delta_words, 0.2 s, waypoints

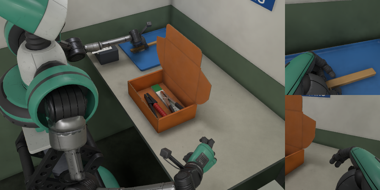R 175 816 597, -3 74 67, 76 -42 50, 66, tips 15 6 124, 24 87 126, 6 88 125, -10 40 66, -22 39 60. L 8 938 1455, 50 81 30, 51 1 -86, 13, tips 15 -27 124, 15 -67 125, 6 -43 74, -10 -40 66, -22 -39 60. Base. Camera 957, -1 68 73, 100 1 0

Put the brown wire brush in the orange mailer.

R right 0 open 1t500500500i500500500m500500500r499500500l501499500 L right 0 cw 1 close 10t499494500i500509500m500500499r500500500l500500500 B500500500
